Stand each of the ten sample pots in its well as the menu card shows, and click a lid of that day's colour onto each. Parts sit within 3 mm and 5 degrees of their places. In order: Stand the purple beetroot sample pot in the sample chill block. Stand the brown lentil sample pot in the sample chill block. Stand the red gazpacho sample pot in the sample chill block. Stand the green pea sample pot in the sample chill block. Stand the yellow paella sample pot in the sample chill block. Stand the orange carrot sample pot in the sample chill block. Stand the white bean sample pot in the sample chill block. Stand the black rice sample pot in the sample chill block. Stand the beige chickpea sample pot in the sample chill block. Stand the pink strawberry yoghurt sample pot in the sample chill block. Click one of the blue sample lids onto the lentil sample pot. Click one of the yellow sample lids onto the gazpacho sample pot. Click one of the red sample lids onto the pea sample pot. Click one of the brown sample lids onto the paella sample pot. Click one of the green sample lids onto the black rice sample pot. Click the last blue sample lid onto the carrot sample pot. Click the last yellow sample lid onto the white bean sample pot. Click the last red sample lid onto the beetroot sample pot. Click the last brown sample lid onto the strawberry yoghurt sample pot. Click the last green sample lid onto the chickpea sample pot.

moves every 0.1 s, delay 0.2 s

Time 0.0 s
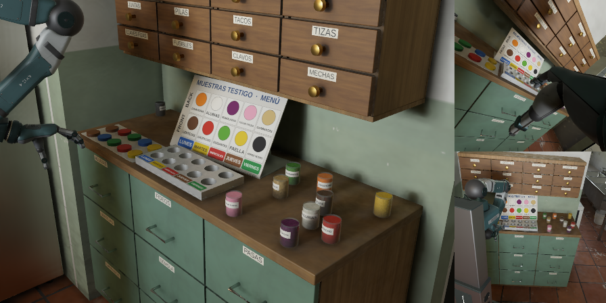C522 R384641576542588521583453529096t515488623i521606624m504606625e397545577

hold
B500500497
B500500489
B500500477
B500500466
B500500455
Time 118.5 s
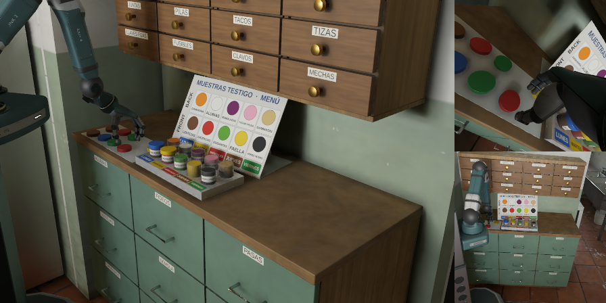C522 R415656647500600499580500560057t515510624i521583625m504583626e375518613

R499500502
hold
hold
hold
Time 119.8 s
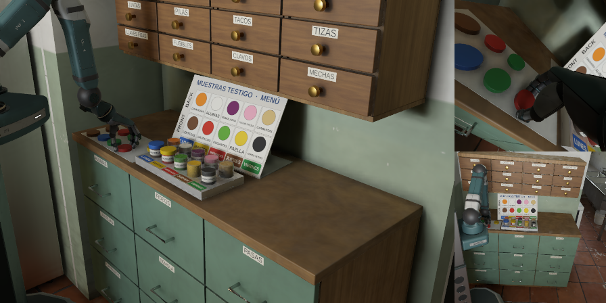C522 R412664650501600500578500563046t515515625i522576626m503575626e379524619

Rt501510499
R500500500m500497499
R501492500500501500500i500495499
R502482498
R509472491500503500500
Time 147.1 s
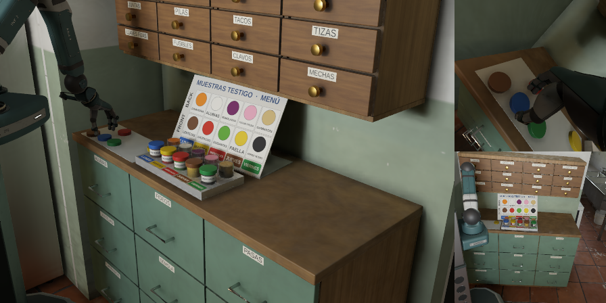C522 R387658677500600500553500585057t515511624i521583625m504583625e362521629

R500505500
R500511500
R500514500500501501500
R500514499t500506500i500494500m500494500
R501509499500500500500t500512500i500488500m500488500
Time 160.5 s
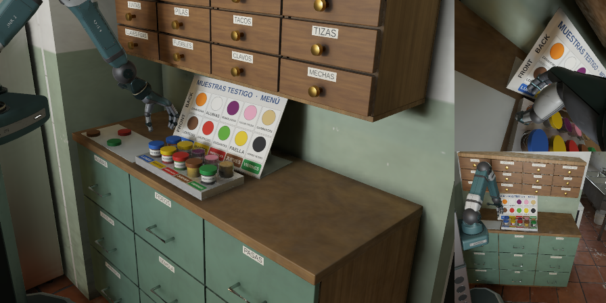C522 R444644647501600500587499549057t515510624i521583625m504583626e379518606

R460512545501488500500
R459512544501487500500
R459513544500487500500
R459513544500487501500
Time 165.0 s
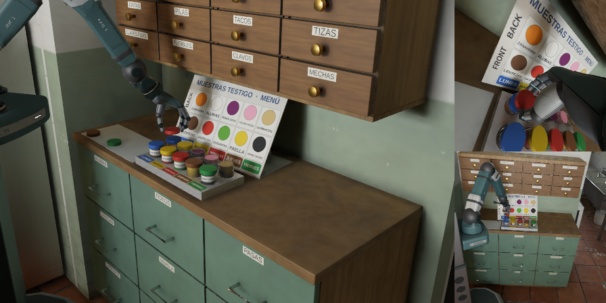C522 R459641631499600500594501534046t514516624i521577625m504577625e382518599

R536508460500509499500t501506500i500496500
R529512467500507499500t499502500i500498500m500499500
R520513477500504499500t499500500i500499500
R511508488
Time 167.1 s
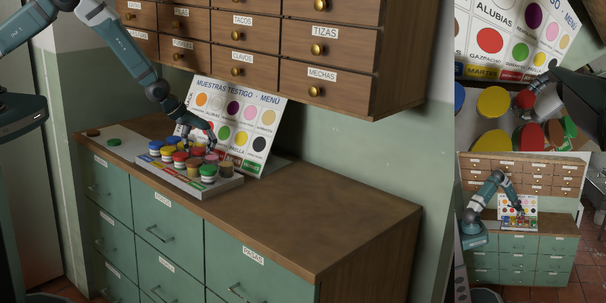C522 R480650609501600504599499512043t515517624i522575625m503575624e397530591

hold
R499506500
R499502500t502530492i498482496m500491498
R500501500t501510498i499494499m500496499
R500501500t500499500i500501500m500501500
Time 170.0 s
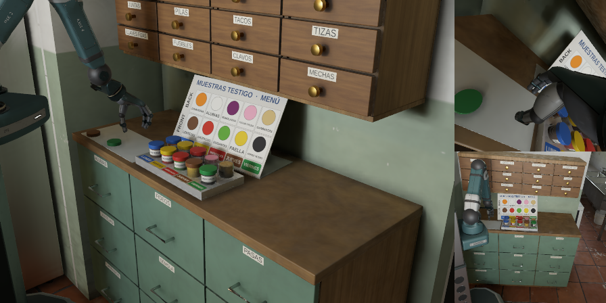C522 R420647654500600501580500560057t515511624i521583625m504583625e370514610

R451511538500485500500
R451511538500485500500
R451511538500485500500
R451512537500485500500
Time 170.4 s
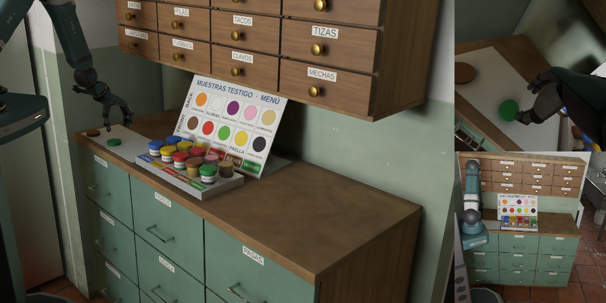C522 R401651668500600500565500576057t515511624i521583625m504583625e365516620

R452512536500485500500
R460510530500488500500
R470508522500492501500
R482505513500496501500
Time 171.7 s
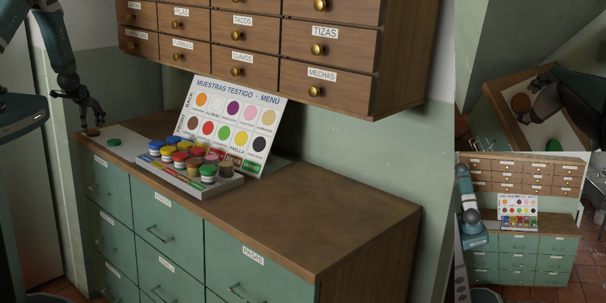C522 R374659688500600500541501591057t515511624i521583625m504583625e354522635

R500509499t500513500i500487500m500489500
R500504500t500512500m500489500
R500502499t500501500i500499500m500502501
R500502499500500500500t500505499i500498499m500503500
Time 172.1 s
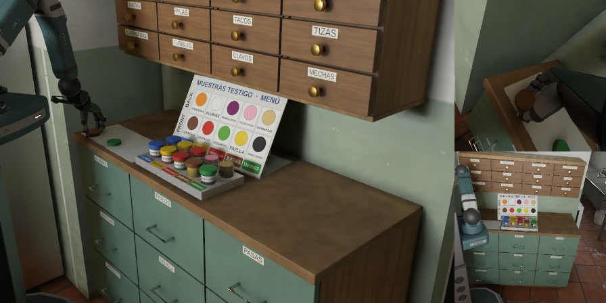C522 R374664688500600500541500591046t515516624i521578625m504577625e356526638

Rt501508499i500497500m500502500
Rt501507499i500496500
R500500499t501508499i500494499m500498499
R500493499i500494499m500497499
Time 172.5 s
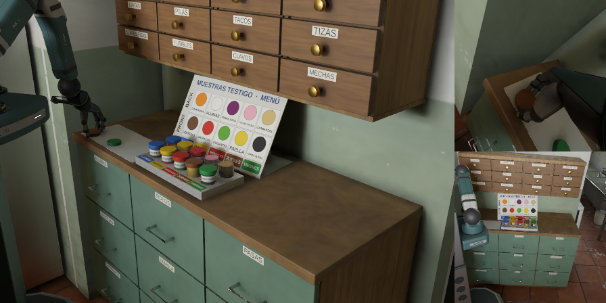C522 R374664688500600500541500591047t515516624i521578625m504578625e356526638

R503483497
R510474491500503500500m500498500
R519471484500506500500
R530474476500509500500
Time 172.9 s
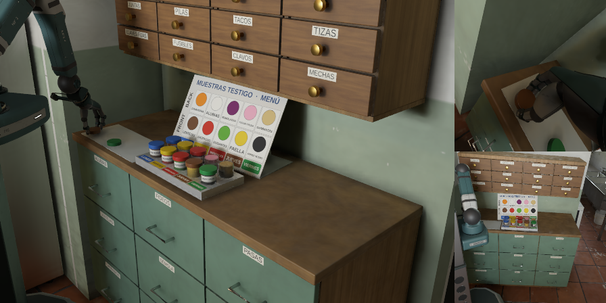C522 R375659687500600500541500591046t515516624i521578625m504577625e355524636

R538480470500512500500
R543486466500514500500
R545489464499514500500
R545492463499514500500
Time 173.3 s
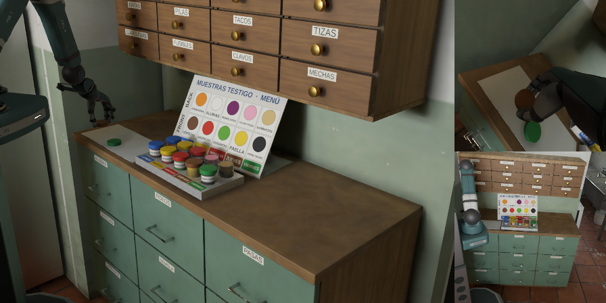C522 R387650677500600501554499584046t515516624i521578625m504577625e357516625

R546493463500514500500
R546494463500514499500
R546494463500514499500
R546494462499514500500
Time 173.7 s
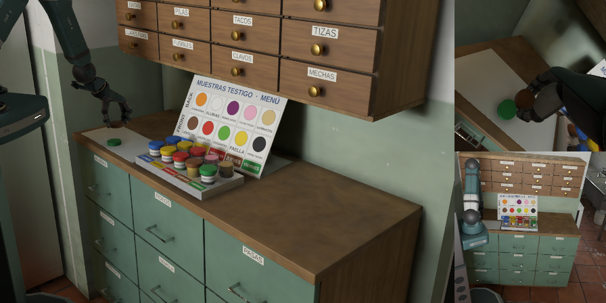C522 R405646663500600500570500572046t515516624i521578625m504577625e363513616

R547494462499514500500
R546495462499513500500
R546495462500513499500
R546495461500513499500
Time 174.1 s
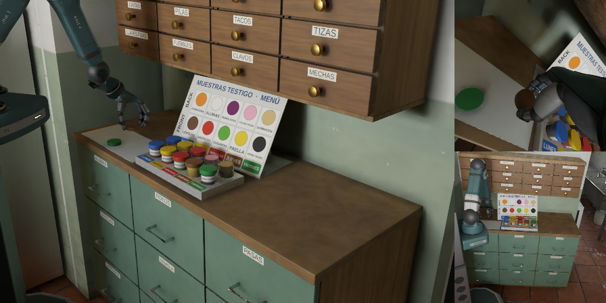C522 R423644649499600500582500557046t515516624i521578625m504577625e369512608

R546495461500512499500
R546495462499512500500
R546495462499511500500
R545496462500511499500
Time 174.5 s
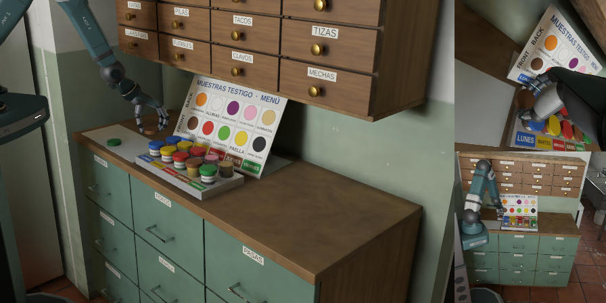C522 R441642635500600500591500541046t515516624i521578625m504577625e375513601

R545496462500510499500
R545497462500510500500
R545497462500509500500
R544499462500509499500
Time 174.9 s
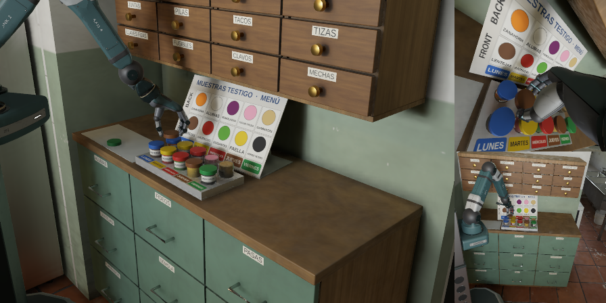C522 R459640620500600500596500527046t515516624i521578625m504577625e381516595

R544501463500508499500
R544505464500507499500
R542509467499506499500
R534513474500505499500
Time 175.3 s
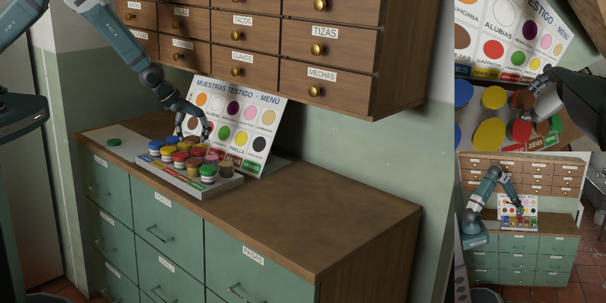C522 R478640606500600500599500514046t515516624i521578625m504577625e389522589

R524513481500504499500
R513509490
hold
hold
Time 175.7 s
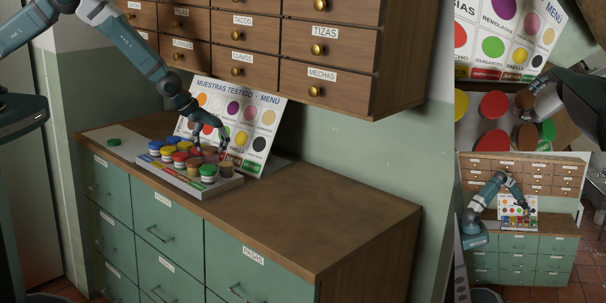C522 R490645596500600500600500508046t515516624i521578625m504577625e398531585

hold
R499503500499499500500
R499506500498498501500
R499508500
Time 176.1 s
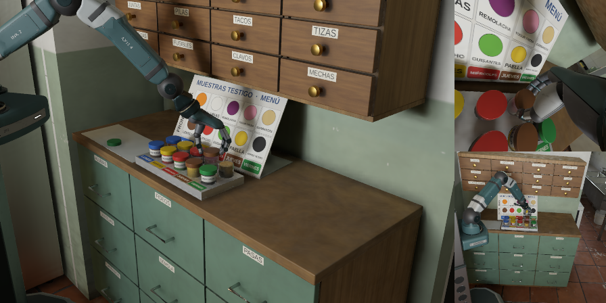C522 R491645596500600500600500508046t515516624i521578625m504577625e399532585

R500509500t501511498i499492499m500497499
R500511500t502523496i499484498m501493499
R500511500t503535490i499476494m501489497
R500511500t503537489i499474494m500488497
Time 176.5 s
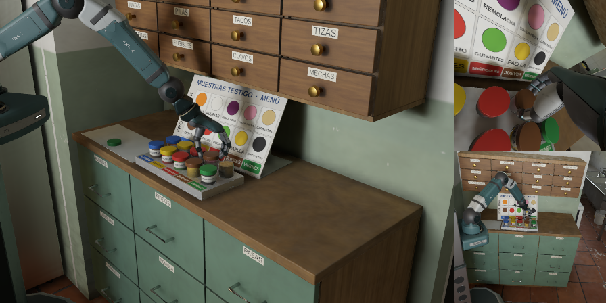C522 R491649596499600499600501510045t515517624i521578625m504577625e400534585

R499514500500500500500t504538488i499474493m500488497
R499514500
R499513500t504538488
Ri500475494
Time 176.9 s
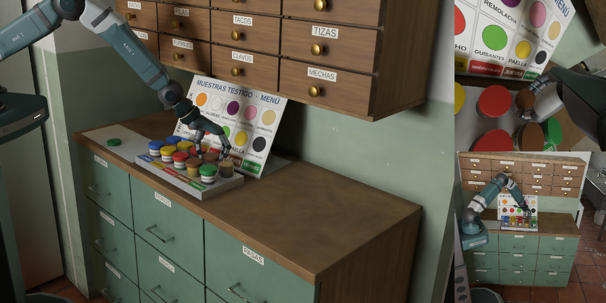C522 R491650596501600499600499510043t515517624i521576625m504575624e401535585

hold
R499511500
R499506500
R499501500t503530492i499481496m500492498
R499501501t501510498i499493499m500497499
R499500501t500499500i500501500m500501500
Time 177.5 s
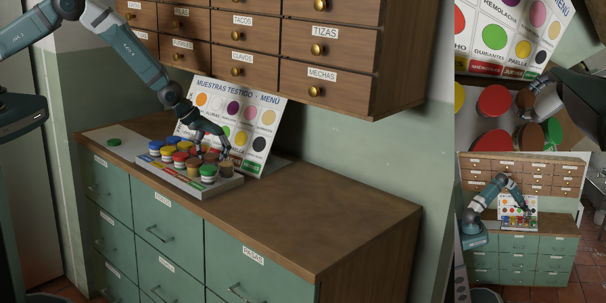C522 R491650596501600499600499509043t514517624i522576625m504575624e401535585

Rt500497500i500503500m500503500
Rt500496500i500505500m500504500
Rt501495500i500505500m500506501
Rt501497500i500503500m500503501
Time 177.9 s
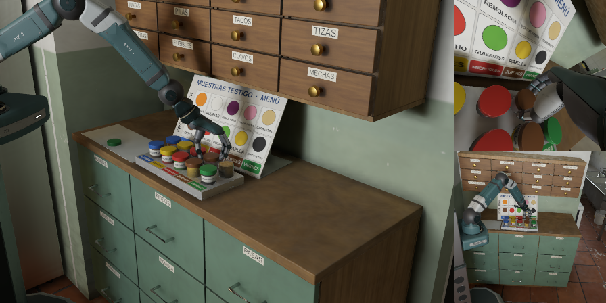C522 R491650596500600499600500510048t514515624i522578625m504577624e400535585

R500499500t501500500i499500500
R499491500t500501500m500499500
R497482502t500499500i500501500m500501500
R489476507500498500500t500499500i500501500
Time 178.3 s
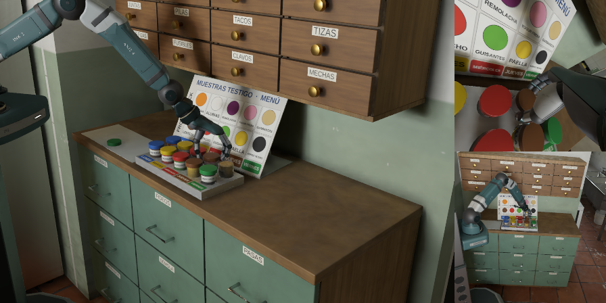C522 R491650596500600499600500510056t515511624i521582625m504582625e400535585

R480476514500497500500
R469481522500495500500
R460489529500494500500
R455496533500493500500
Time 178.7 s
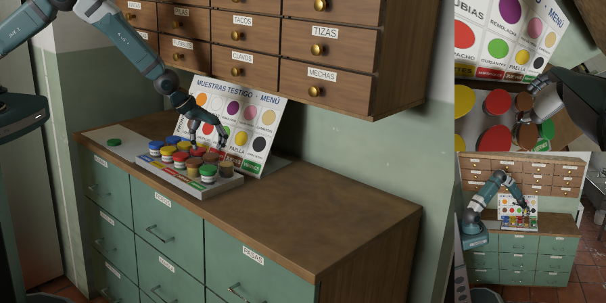C522 R486642599500600499599500512057t515511624i521583625m504583625e395528586

R454499534500492500500
R454502534500492501500
R454504534500492501500
R455505535501491501500
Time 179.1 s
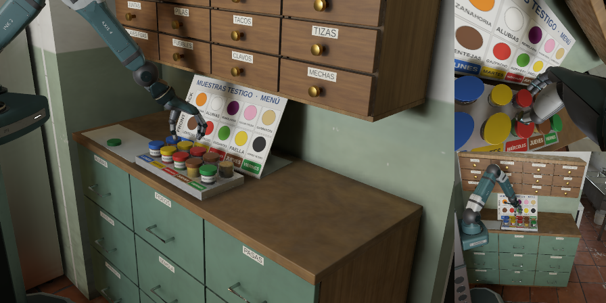C522 R469639611501600499598499522057t515511624i521583625m504583625e385519591

R455506536501490500500
R454507535500490500500
R454509535500489501500
R455511536500489501500
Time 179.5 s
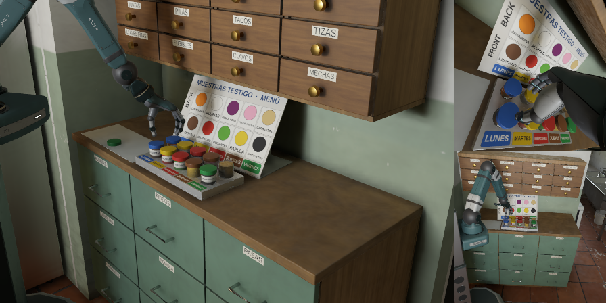C522 R450641624501600499594499534057t515511624i521583625m504583625e378514596

R456513536501489501500
R456515536501488501500
R457516536501488501500
R456517536501487501500
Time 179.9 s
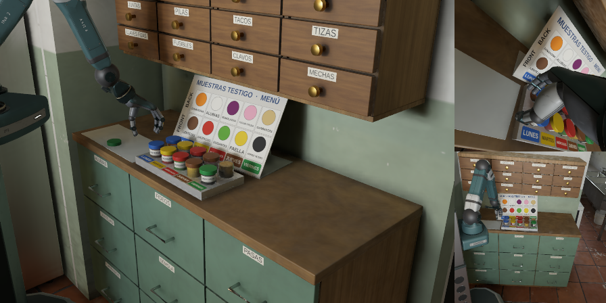C522 R432645638501600499588500548057t515511624i521583625m504583625e374513603

R456517536501487500500
R456517535500487500500
R458517534500487501500
R465514529500489501500
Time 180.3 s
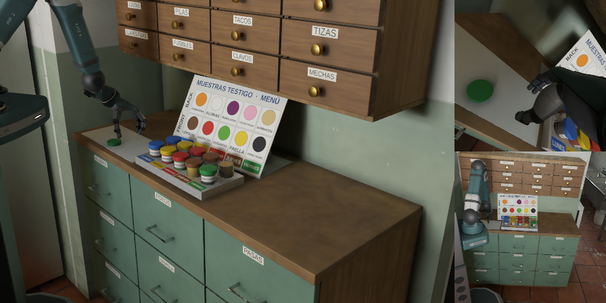C522 R415652652501600500578499563057t515511624i521583625m504583625e372516613

R473510523501492501500
R484506513
R493502506
hold
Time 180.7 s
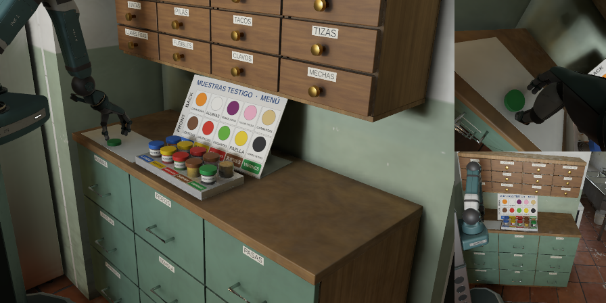C522 R401657663500600499567500574057t515511624i521583625m504583625e369520622

hold
hold
hold
R500506500
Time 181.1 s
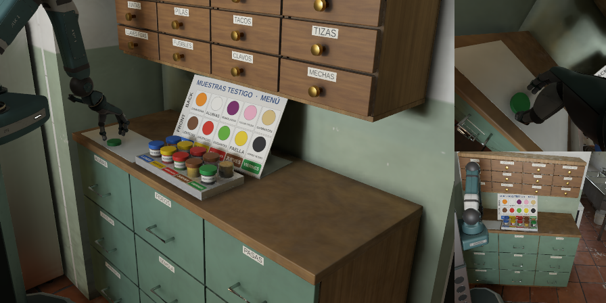C522 R399658664500600500566500575057t515511624i521583625m504583625e368520623

R501512500
R501514500
R500513499t500506500i500494500m500494500
R500509499t500512500i500488500m500488500
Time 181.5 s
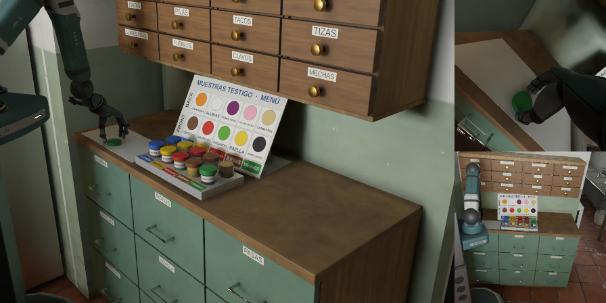C522 R399661664500600500566500575057t515511624i521583625m504583625e370522625

R500505499t500512500i500488500m500488500
Rt500502500i500499500m500502500
Rt500506499i500499499m500503499
Rt501508499i500498499
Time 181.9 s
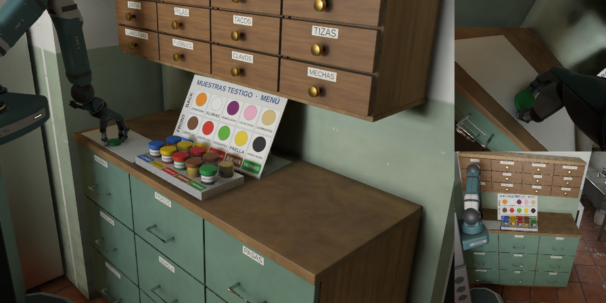C522 R399664664500600500566500575046t515515625i521576626m504575626e371525627

Rt501509499i500495499m500497499
R500500500m500497500
R501492499i500494500
R503481497
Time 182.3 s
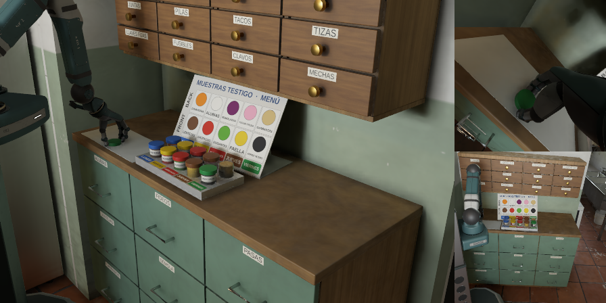C522 R399664664500600500566500575046t515516624i521578625m504577625e371525627

R511471490500503500500
R522468483500507500500
R533472475500511500500
R540477468500513500500
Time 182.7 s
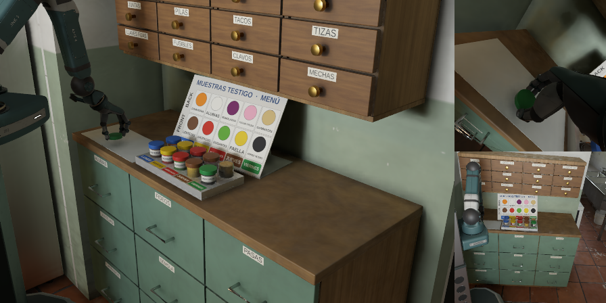C522 R402655662500600500569500573046t515516624i521578626m504577625e369519622

R544482465500514500500
R545485463500514500500
R546488463499513500500
R547489462499513499500
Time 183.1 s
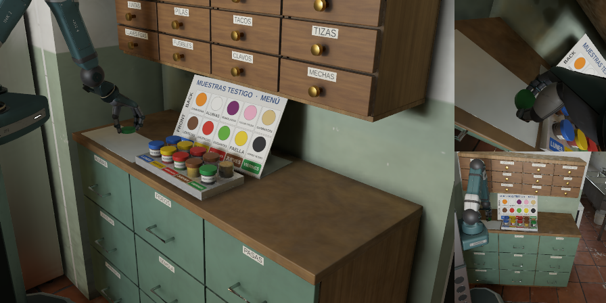C522 R418646650500600500581500559046t515516624i522578626m504577625e369513610

R547491461500513499500
R547493460500513499500
R547494460499512500500
R547495461499511500500
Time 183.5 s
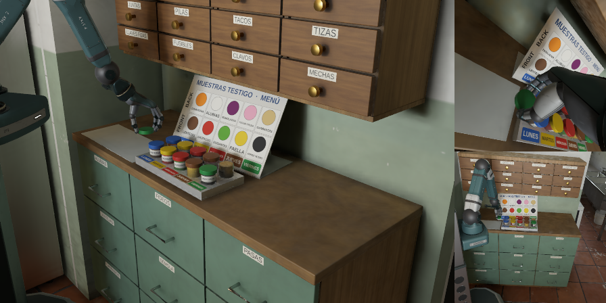C522 R436642635500600501590500543046t515516624i522578626m504577625e373512602

R547496461500511499500
R547496460500511499500
R546496460500510500500
R546497460500509500500
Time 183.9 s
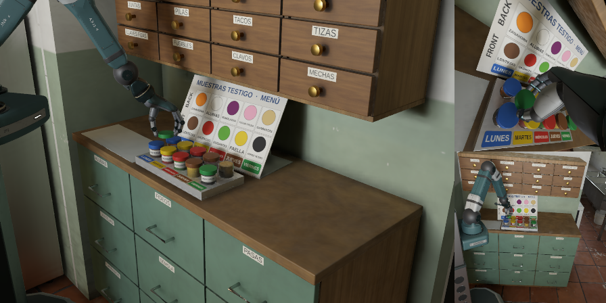C522 R455640620500600500596500528046t515516624i522578626m504577625e379515595

R546498461500509499500
R546499461500508499500
R546500461500508499500
R546502462500507499500
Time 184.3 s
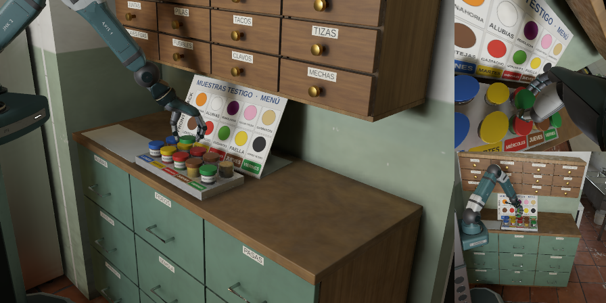C522 R474639605500600500599500514046t515516624i522578626m504577625e387520589

R545506463500507499500
R543510465500506500500t501506499i499495499
R535514472500505500500t500502500i500498500m500499500
R526514481500503499500t500501500i500499500
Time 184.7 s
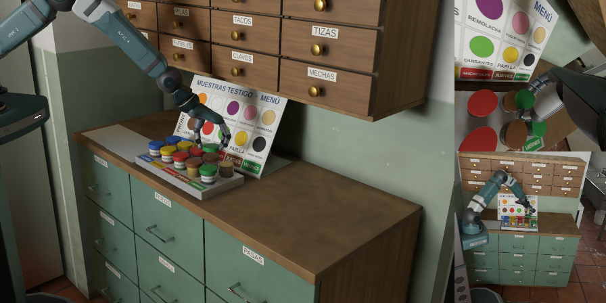C522 R493641590500600500600500504046t515516624i521578626m504577625e396529583

R514509490t500501500
Ri500499500
R500500499
hold
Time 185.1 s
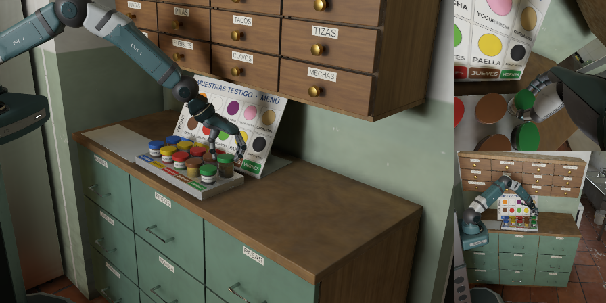C522 R502645584500600500600500500048t515515624i521578626m504577625e403539580

Rt500502500
R500501500
R500503499502503500500t500503500
R500505499504505499500i500498500
R500508499503504499500
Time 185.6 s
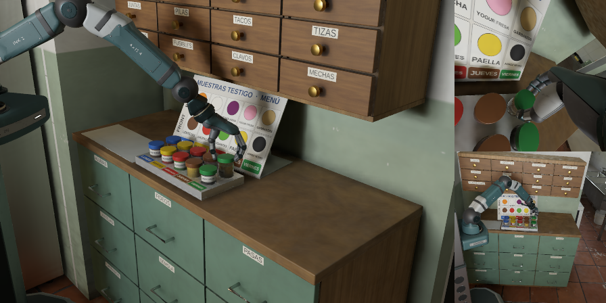C522 R502645584500600500600500500048t515515624i521578626m504577625e403539580

R499510500t500507499i500495499m500498499
R500511500t501521496i499486497m500493498
R500511500t503534491i499478495m501489497
R500511499t504538488i499475494m501487497
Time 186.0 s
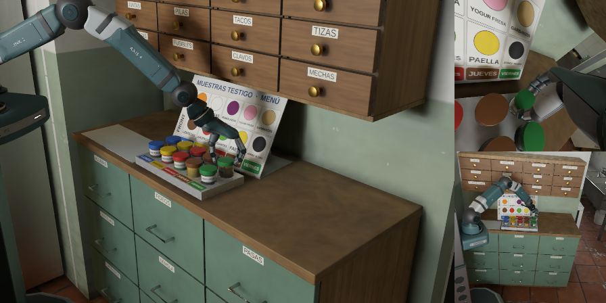C522 R502648584501600504600499495047t515515624i522578626m504577625e404540580

R499513499t504538488i499475494
R500513500
R500513500
hold
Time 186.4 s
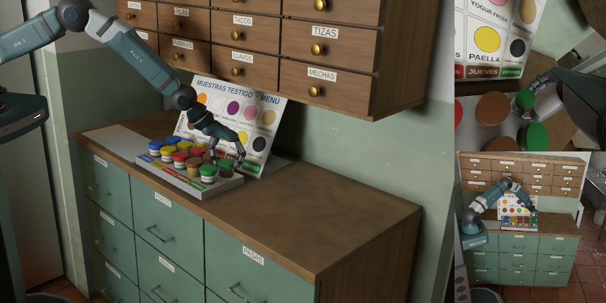C522 R502650583502600504600498495043t515517624i522576625m504575624e405542579

hold
R499506500
R499501500t502530492i499481496m500491498
R500500500t501510498i500493499m500497499
Rt500499500i500501500m500501500
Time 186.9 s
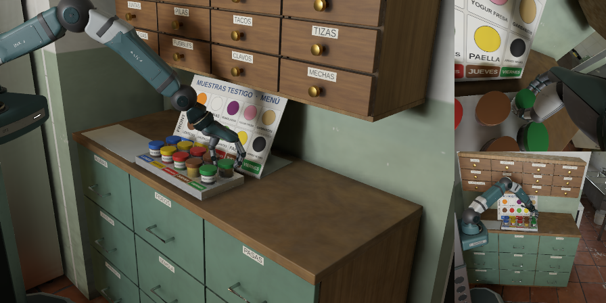C522 R502650583502600504600498495043t515517624i522576625m504575625e405542579

Rt500497500i500503500m500503500
Rt500496500i500505500m500505500
Rt500495500i499505500m500506500
Rt500497500i499502500m500503500
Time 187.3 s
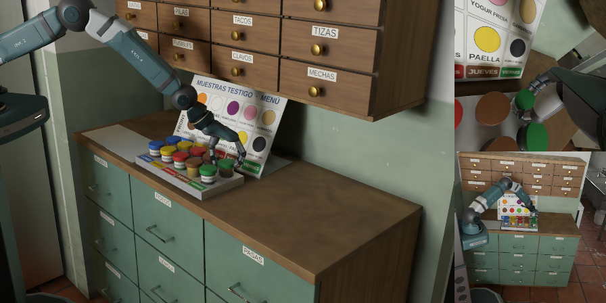C522 R502650583501600504600499495048t515514624i522578625m504577625e405542579

R500498500t500499500
R499490500t500501500
R497480500t500495500i500506500m500506500
R488470500t500493500i500508500m500508500
